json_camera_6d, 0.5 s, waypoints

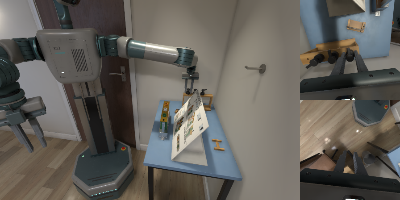R -391 157 482, 2 87 48, 82 -29 49, 26. L 326 -72 1191, 1 88 48, -99 -7 14, 32. Base. Camera 1431, -1 -88 -48
{"right": {"position": [-0.391, 0.157, 0.482], "rotation": [-0.566, -0.391, 0.726, 0.824, -0.287, 0.488], "gripper": 0.026}, "left": {"position": [0.326, -0.072, 1.191], "rotation": [-0.158, 0.477, -0.865, -0.987, -0.065, 0.145], "gripper": 0.032}, "base": [0.000, 0.000, 0.000]}

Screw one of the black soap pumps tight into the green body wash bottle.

{"right": {"position": [-0.391, 0.157, 0.482], "rotation": [-0.566, -0.391, 0.726, 0.824, -0.288, 0.488], "gripper": 0.026}, "left": {"position": [0.320, -0.175, 1.128], "rotation": [-0.185, 0.472, -0.862, -0.983, -0.077, 0.169], "gripper": 0.022}, "base": [0.000, 0.000, 0.000]}
